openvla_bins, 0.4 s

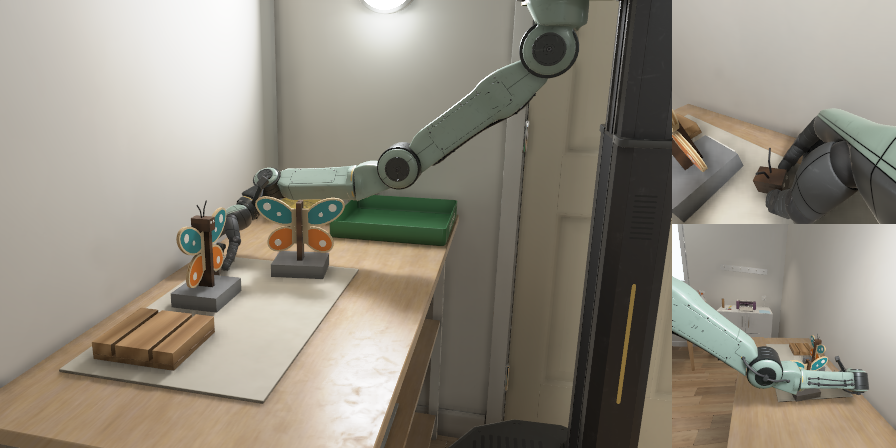R -279 92 1480, 5 86 -50, -100 2 -7, 14, tips 20 33 149, 21 79 151, 8 53 90, -14 49 80. Base. Camera 521, 0 -96 -27

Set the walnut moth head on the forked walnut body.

128 128 128 128 128 128 0 128 133 127 129 122 127 128 128 127 128 128 127 128 128 128
